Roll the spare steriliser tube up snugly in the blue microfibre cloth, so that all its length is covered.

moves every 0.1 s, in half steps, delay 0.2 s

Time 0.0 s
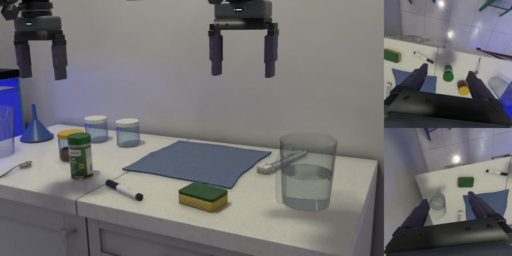C514 R523521459500600500411500546094e490477375 L416525499500600500411500545094e381484418

hold
L503500501
L512496505502504499500
L529492513506508499500
L549486520512514497500
L567482523516520495500
L585476526519524496500
L601472526522528494500
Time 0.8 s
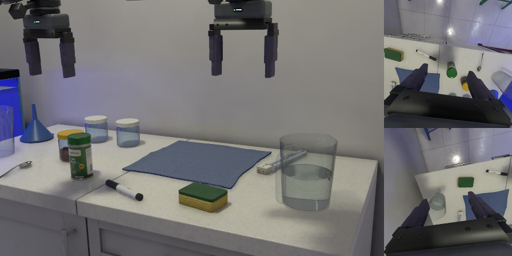C514 R523521459500600500411500546094e490477375 L423524502501600505414499551094e382483420

L615468523525534492500
L625466515526540494500
L629466510526542494500
L631470502526544494500e520466546
L628476489527548495500e517462548
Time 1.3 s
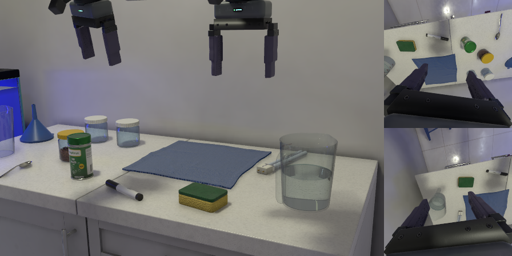C514 R523521459500600500411500546094e490477375 L448517507509597522430491570094e387477429

L618482484526550496500e517460545
L605494478522550498500e518458543
L587506474520550502500e515456542
L567516477517548506500e515454542
L545524483515544510500e512454540
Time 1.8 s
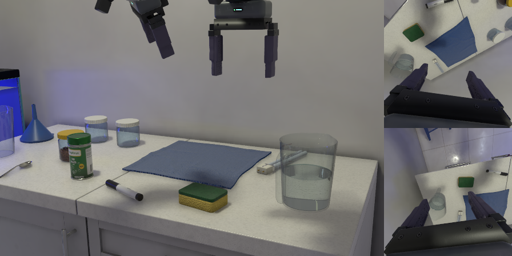C514 R523521459500600500411500546094e490477375 L482510506526589538465472590094e393466442

L523532491513542513500e511452538
L501536502511538514500e507452535
L483536515507532517500e505452532
L466534525506526518500e506454529
L455528534504520519500e504456526
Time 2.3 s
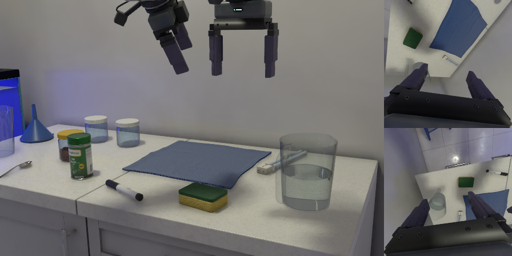C514 R523521459500600500411500546094e490478375 L495518502535586538512456589094e396453452

L449522539504516519500e504460523
L446516543503512517500e501464521
L446510543502508515500e500468516
L452504540501506513500e503472512
L461500532500504512500e502478508
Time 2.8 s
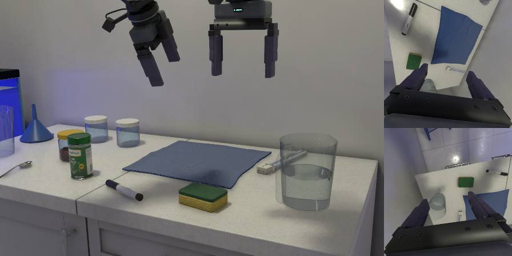C514 R523521459500600500411500546094e490477375 L483525511527589536535456583094e397442459

L469498525501502509500e500482507
L478498518500502504500e500488507
L489500509
L497500502501500502500
hold
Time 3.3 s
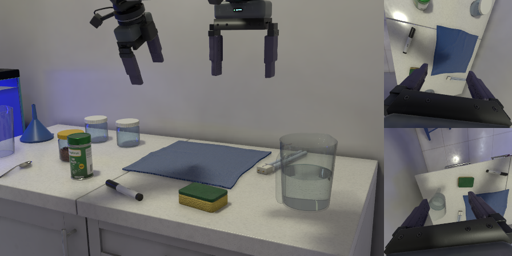C514 R523521459500600500411500546094e490478375 L473525520520591536542459581094e397436462

L502500499
hold
hold
R500498507501496497500
R497494518503490494500
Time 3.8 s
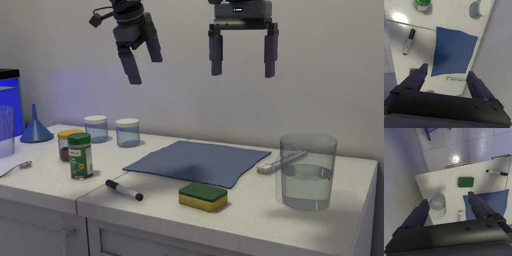C514 R523521459500600500411500546094e490477375 L472525520519591536543459581094e397436462

R493488532507484491500
R489484544507478489500
R484478556509470483500
R482472568512462477500
R476472574513456474500
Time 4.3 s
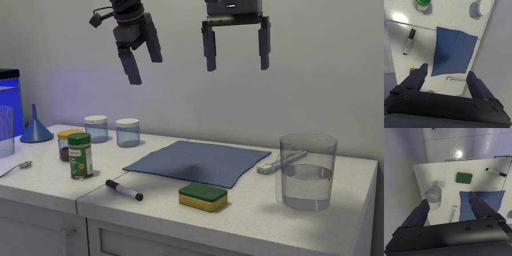C514 R521518467508600505405506532094e491476378 L472526520519591536543459581094e397436462

R471468580512452472500
R465466583512446470500
R462468585512442465500
R455472582509438464500
R453476579507434461500
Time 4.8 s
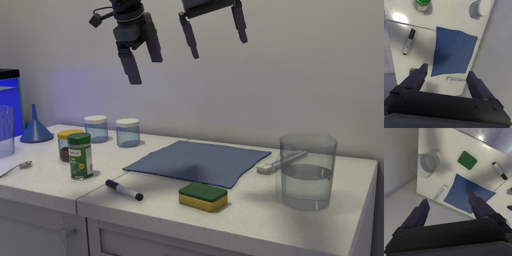C514 R513510489528593525406531489094e496469385 L472525520519591536543459581094e397436462

R454482571504434460500
R458492562501432458500
R464500554497432455500
R476510542492434456500
R488516530491436457500e524458521
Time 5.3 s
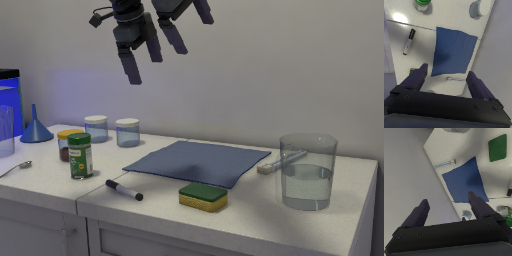C514 R502505508538580547442560445094e501459394 L472526520519591536543459581094e397436462

R505522520486440457500e527454519
R525528511482444457500e525456518
R541530503478450459500e524456516
R558526496477454460500e523456515
R569520492475460461500e519458512
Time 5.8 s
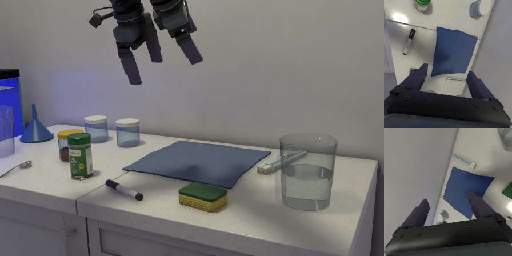C514 R503511515537570561517560422094e507447400 L472526520519591536543459581094e397436462

R580516486475466466500e518460510
R587510482476472468500e518462508
R590504479476476470500e516464507
R586498480478480474500e515468505
R579492481481486479500e513472502
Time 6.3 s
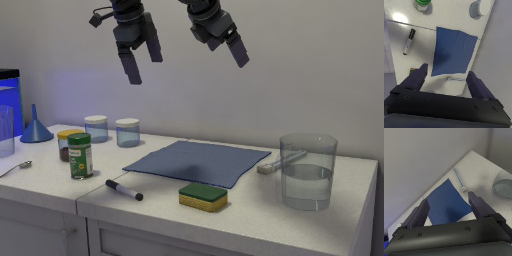C514 R522516512540570559557531424094e513436403 L472525520519591536543459581094e397436462

R572490481483490482500e510476501
R560490483486492485500e508480502
R546490487488494488500e504484502
R529494490491496493500e503490501
R514496496
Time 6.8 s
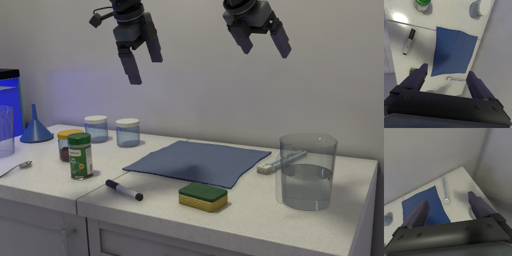C514 R543514507547572552571505430094e516428404 L472526520519591536543459581094e397436462

R506500499499500498500
hold
hold
hold
B502502500
B509509500
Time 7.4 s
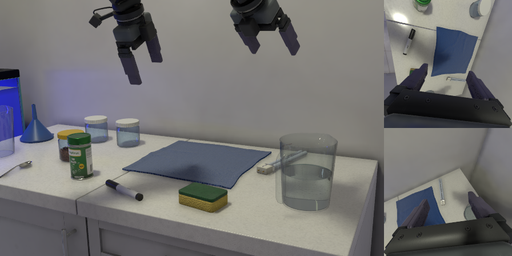C514 R547513506548572550572500431094e516427404 L472526520519591536543459581094e397436462

B518519500
B526528500
B528529501
B522523501
B511512500
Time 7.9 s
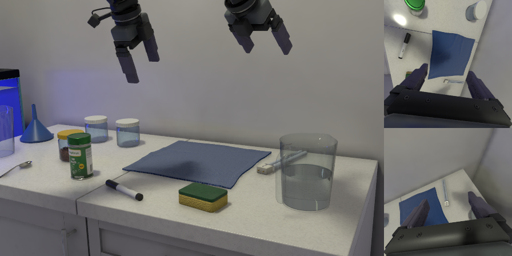C514 R544513515548572550572500431094e513427414 L469526529519591536543459581094e394436472

R501502495
hold
hold
hold
hold
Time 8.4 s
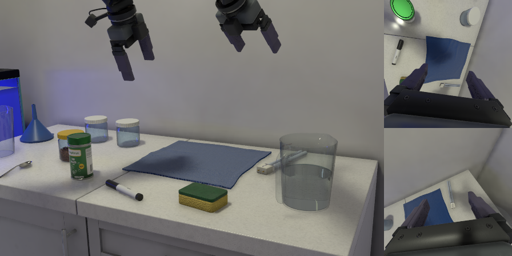C514 R540513524548572550572500431094e510427422 L466526538519591536543459581094e391436480

hold
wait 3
Re506502499 Le496506505
R500498500
Re508504498 Le494508506
Re508506498 Le494508506
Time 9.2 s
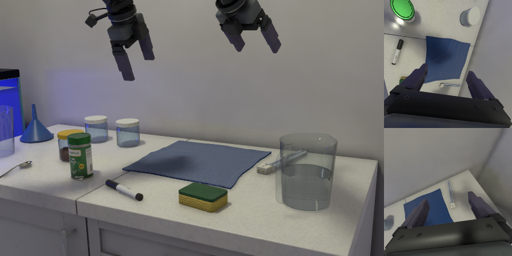C514 R540513524548572550572500431094e510427422 L466526538519591536543459581094e390436480

Re510506497 L500498500e494510506
Re510506497 Le494510506
Re508508498 Le494512506
Re508508498 Le492512507
Re511508498 Le493514509
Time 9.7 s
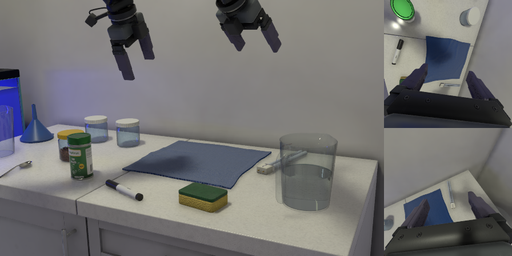C514 R540512524548572550572500431094e513429421 L466525538519591536543459581094e389439482

Re511510498 Le493516509
Re510512497 Le492516507
Re510512497 Le494516506
Re510512497 Le494518506
Re510514497 Le495520508
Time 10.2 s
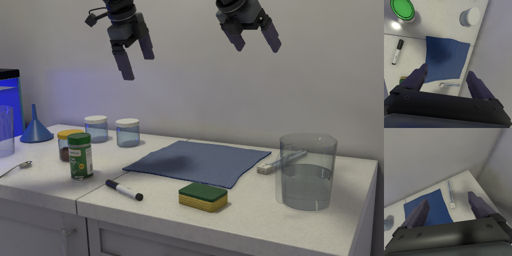C514 R540512524548572550572500431094e516431420 L466525538519591536543459581094e387443484

Re510514497 Le495518508
Re510516497 Le494520506
Re507516496 Le496520505
Re505516497 Le497518506
Re507518496 Le497520506
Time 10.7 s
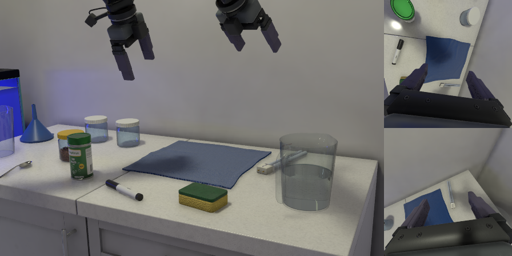C514 R540512524548572550572500431094e518435419 L466525538519591536543459581094e385449485

Re507520496 Le499524505
Re505520497 Le499524505
Re503520498 Le498524504
Re503520498 Le499522503
Re503518498 Le499518503
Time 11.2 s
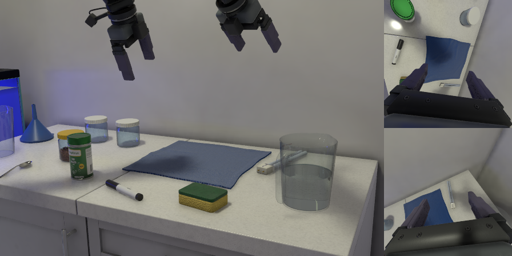C514 R540513524548572550572500431094e520441418 L466525538519591536543459581094e384455487

Re502518499 Le501516502
Re501516497 Le501516502
Re501516497 Le501518502
Re501518497 Le501518502
Re499518498 Le503516501
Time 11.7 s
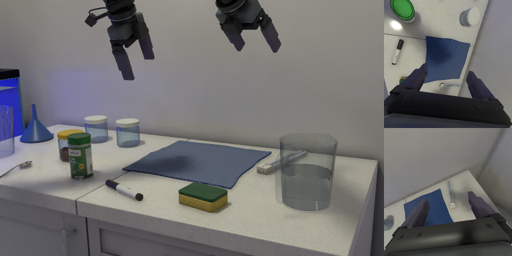C514 R540512524548572550572500431094e521446418 L466525538519591536543459581094e384460488

Re499520498 Le503518501
Re499520498 Le503520501
Re497518499 Le503518501
Re497520499 L500500500e504518500
Re497520499 Le504518500
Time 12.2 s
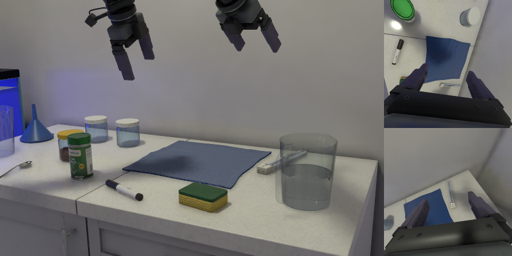C514 R540512524548572550572500431094e521451417 L466525538519591536543459581094e385465488

Re497518499 Le503514498
Re496518500 Le502508499
Re496520500 Le502504499
Re496520500 Le503502498
Re495518499 Le502502496
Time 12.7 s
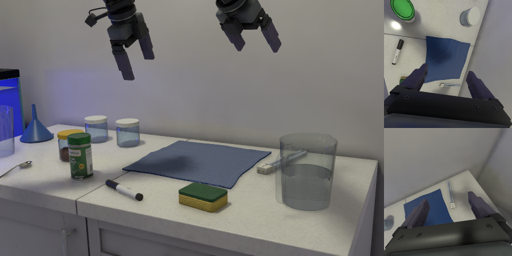C514 R540512524548572550572500431094e520456417 L466525538519591536543459581094e386469488

Re493520500 Le502502496
Re493522500 Le503502494
Re491520501 L500500500e503504494
Re491520501 Le503504494
Re491520501 Le504504491
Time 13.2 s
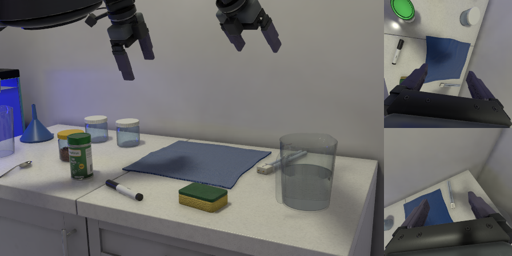C514 R540512524548572550572500431094e519462416 L466525538519591536543459581094e386470487

Re489520502 Le504506491
Re489522502 Le506508490
Re489520502 Le506508490
Re491516501 Le504506491
Re491514501 Le504504491
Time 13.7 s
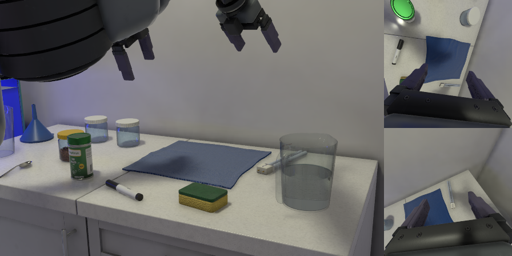C514 R540512524548572550572500431094e516467417 L466525538519591536543459581094e387471485

Re491514501 L500502500e504504491
R500502500e492514502 Le503506494
Re494512501 Le503506494
Re494510501 Le503504494
R500502500e494508501 Le503504494
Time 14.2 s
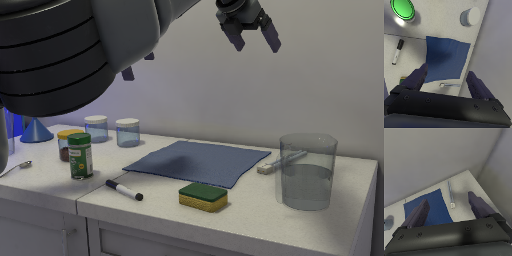C514 R540513524548572550572500431094e514472417 L466525538519591536543459581094e389473482

Re494506501 Le504504495
hold
Re496506500 Le501502497
hold
hold
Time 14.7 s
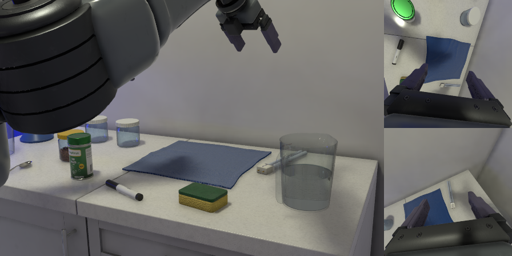C514 R540513524548572550572500431094e512473417 L466525538519591536543459581094e389474481

hold
hold
hold
R500502500
R500510500e498512501 L500510500e502512499
R500524500e498528501 L500526500e502526499
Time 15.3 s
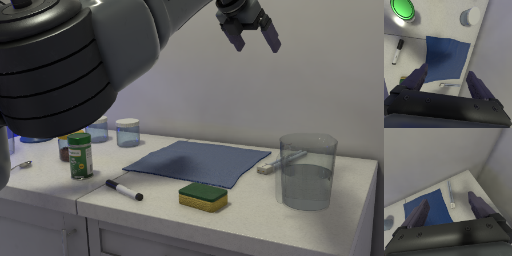C514 R540513524548572550572500431094e512474417 L466525538519591536543459581094e390474480

R499536498e500538500 L499538498e500536500
R500538500e500538500 L499536498e500538500
R500530500e500530500 L500528500e500530500
R500512500
L501502502
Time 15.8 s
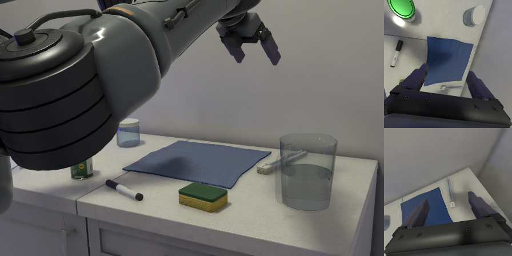C514 R540520524548572550572500431094e512481417 L466532538519591536543459581094e390481480

hold
hold
hold
R506542506498500501460 L497534499495500503460e503506501
R511582510497500502460 L496566498490502506460e505512501
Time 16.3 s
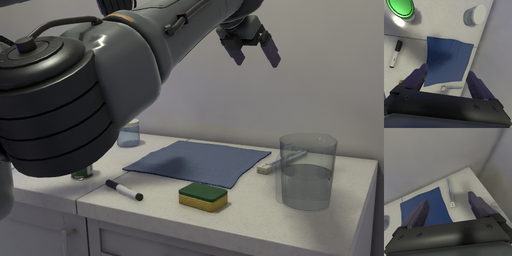C514 R540521524548572550572500431094e512483417 L466534538519591536543459581094e390483480

R512598509497498502460 L496578498488502507460e509518499
R512594512499498503500 L496576498490502506500e512516500
R513594513498498504500 L496576498489502504460e514516501
R510594513498498504470 L496576498487502505462e521526499
R510594513 L496576500490502506500e526536501
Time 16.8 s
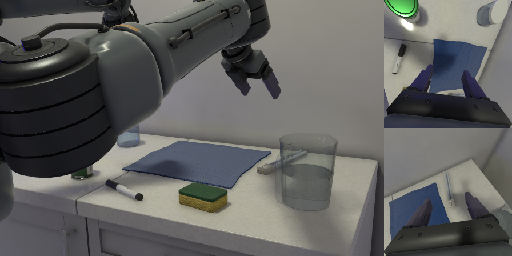C514 R543543526546574549573500431073e514493419 L465552537514595527546469583063e392486480

R512594512498498501500 L496576498490502506500e528542500
R512594512497498502500 L496576498490502506500e530546496
R512594512498498504500 L497576499490502506500e534548491
R512594512498500504500 L496576500488500507500
R512586509 L496570498489500504500
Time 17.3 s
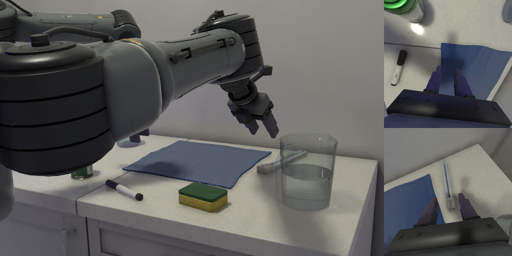C514 R546567530544576548574500433050e513506423 L464571537510598518549480585032e399496480

R506552506 L499542498495502503500
R501516502500498500500 L498514501
L503500501500500500500
hold
hold
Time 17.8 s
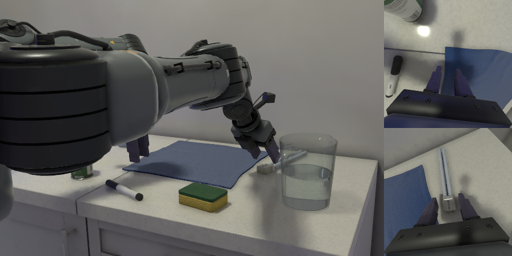C514 R548584531542578547574500433050e507517427 L463585537506599510550488586032e408507476

hold
R500500500
R500510500
R498528501
R497538499
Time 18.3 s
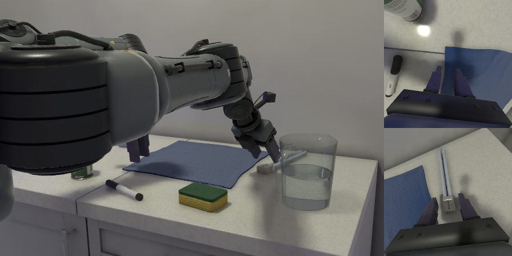C514 R548584532542578547574500433050e507517427 L463585537506599510550488586032e408507476

R497534499
R500522500
hold
R500502500
R500500500500500500495
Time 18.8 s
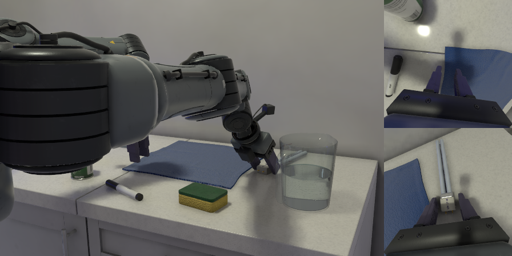C514 R548592531542578547574500433050e505522427 L463585537506599510550488586032e408507476

hold
hold
hold
R500500500500500500495
hold
R500500500500500500495
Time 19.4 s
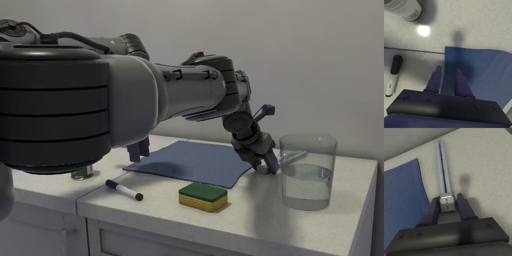C514 R548592531542578547574500433045e505522427 L463585537506599510550488586032e408507476

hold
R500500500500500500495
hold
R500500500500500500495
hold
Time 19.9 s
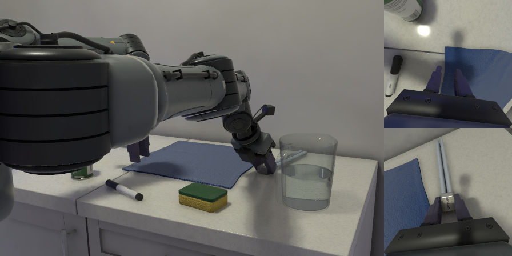C514 R548592531542578547574500433033e505522427 L463585537506599510550488586032e408507476

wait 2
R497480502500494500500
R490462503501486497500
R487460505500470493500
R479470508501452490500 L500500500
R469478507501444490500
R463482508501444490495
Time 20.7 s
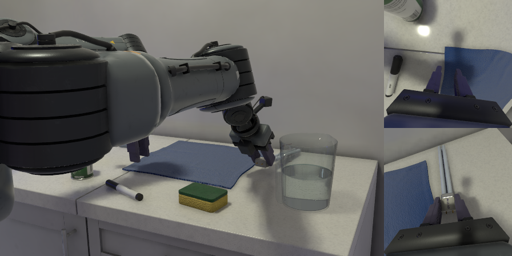C514 R546586532538576552582498443034e512517424 L463585537506599510550488586032e408507476

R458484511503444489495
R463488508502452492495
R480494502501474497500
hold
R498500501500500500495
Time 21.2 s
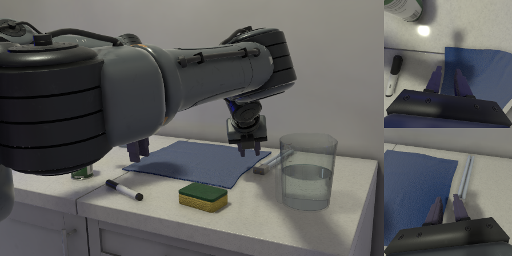C514 R536581534515573567599489490028e524512415 L463585537506599510550488586032e408507476

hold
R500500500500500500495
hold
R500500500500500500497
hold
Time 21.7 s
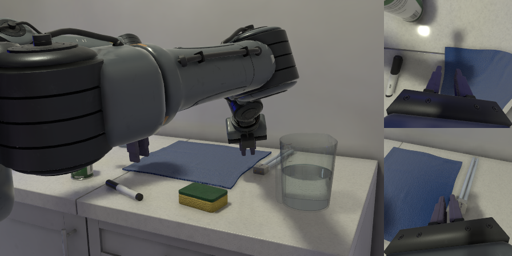C514 R536581535513573567599489493013e524512415 L463585537506599510550488586032e408507476

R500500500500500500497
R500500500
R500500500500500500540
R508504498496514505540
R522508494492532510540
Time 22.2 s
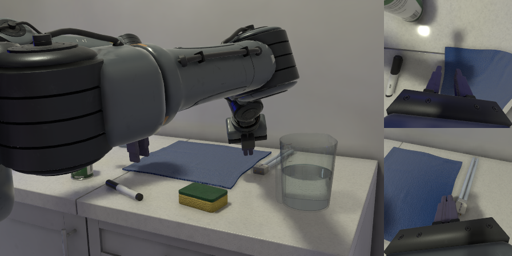C514 R536581534513573567599489493002e524512415 L463585537506599510550488586032e408507476

R526510494489542513540
R528510493489544513540
R525508492491540512500
R521508492492532510500
R519510493492528510500
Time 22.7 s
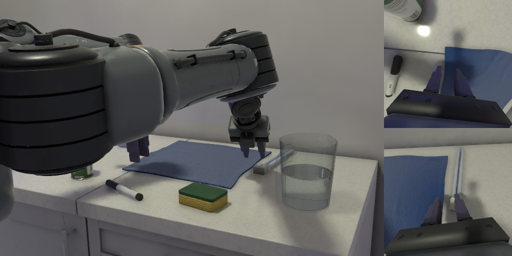C514 R541583533524579557594496466039e516513421 L463585537506599510550488586032e408507476

R511506496494522506500
R503500498497510502500
Re479504508
hold
hold
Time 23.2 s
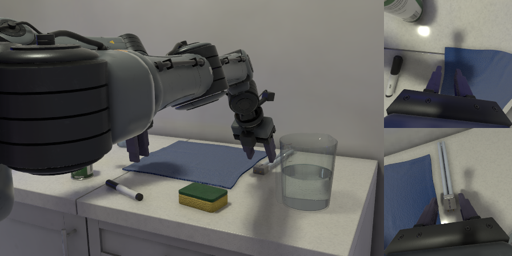C514 R545584532529584546584500446050e499518431 L463585537506599510550488586032e408507476

hold
R500518500500502500500
R502536496e505516497
R501538497
R502530499
